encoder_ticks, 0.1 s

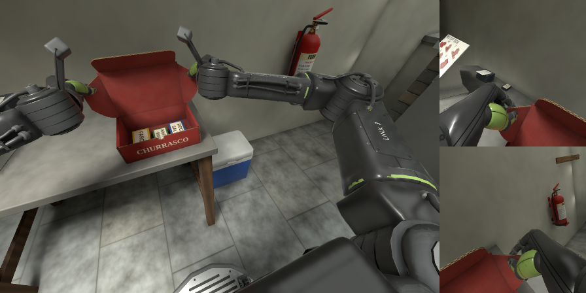R joints 95 41 -87 107 23 -77 144, 642 -147 199, 77 42 -48, 56 -81 19, 0, tips 15 44 121, 16 55 124, 6 45 63, -10 42 56, -22 42 51. L joints 96 39 -88 107 22 -78 144, 639 136 198, 77 -42 -48, -57 -80 -21, 0, tips 14 -45 122, 17 -55 126, 6 -43 71, -10 -40 63, -21 -39 57. Torso joints 231. Base. Camera 97 -31 421, 64 -26 -72, -38 -93 0
3133,2510,1058,3264,2307,1168,3685,0,15,44,121,16,55,124,6,45,63,-10,42,56,-22,42,51,3139,2496,1046,3267,2302,1160,3691,0,14,-45,122,17,-55,126,6,-43,71,-10,-40,63,-21,-39,57,231,0,0,2048

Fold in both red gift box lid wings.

3123,2425,1004,3276,2186,1023,3765,0,20,66,109,22,25,106,6,45,63,-10,44,55,-21,42,51,3125,2412,1001,3277,2182,1023,3765,0,20,-72,107,23,-20,105,6,-43,69,-10,-40,61,-20,-40,55,235,0,0,2048
